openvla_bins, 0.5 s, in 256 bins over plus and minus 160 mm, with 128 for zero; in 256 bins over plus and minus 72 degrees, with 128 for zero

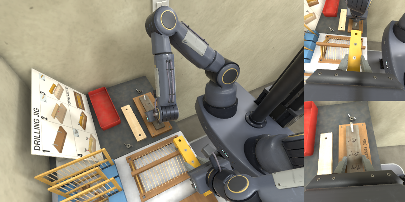R 6 63 839, -23 9 97, 91 -33 25, 47. L 138 208 554, -25 5 97, 91 -33 25, 36. Base. Camera 1530, -2 -62 -78

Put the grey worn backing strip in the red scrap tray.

128 109 103 128 128 128 86 128 128 128 128 128 128 60 128 128 128
